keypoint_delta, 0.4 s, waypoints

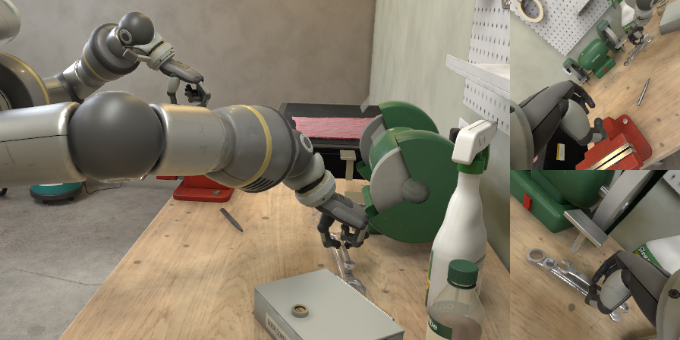R 150 386 784, 1 100 9, 100 -1 1, 1, tips 14 28 91, 15 46 92, 6 37 54, -8 36 48, -18 35 44. L -134 219 1096, 10 99 -1, -99 10 13, 12, tips 14 -22 90, 14 -57 92, 5 -36 62, -8 -34 56, -17 -33 50. Camera 419, 0 30 95, 100 -1 0

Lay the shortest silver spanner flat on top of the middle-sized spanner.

R505510497500500505491500506t500504498i501495498m500500500r500500500l501499501 L500500500496500501505499499t500500500i500499500m500500499l499500499
